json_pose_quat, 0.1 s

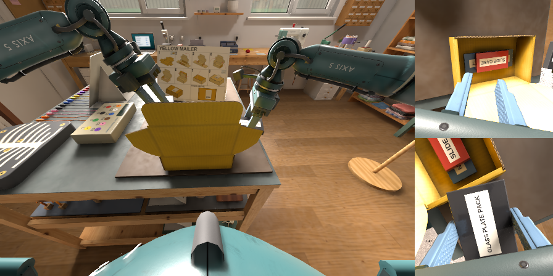R 489 -134 136, 5 20 -98, 98 -19 1, 72. L 479 139 211, 11 -40 -91, -21 -90 37, 33. Base. Head 0 42. Camera 113 0 408, 74 0 -67, 0 -100 0
{"right": {"position": [0.489, -0.134, 0.136], "rotation": [0.062, -0.767, -0.633, -0.085], "gripper": 0.072}, "left": {"position": [0.479, 0.139, 0.211], "rotation": [0.198, 0.973, -0.092, 0.076], "gripper": 0.033}, "base": [0.000, 0.000, 0.000], "head": [0.001, 0.732]}

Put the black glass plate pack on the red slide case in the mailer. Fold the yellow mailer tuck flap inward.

{"right": {"position": [0.485, -0.074, 0.137], "rotation": [0.072, -0.704, -0.702, -0.077], "gripper": 0.064}, "left": {"position": [0.461, 0.163, 0.228], "rotation": [0.219, 0.967, 0.120, 0.041], "gripper": 0.032}}
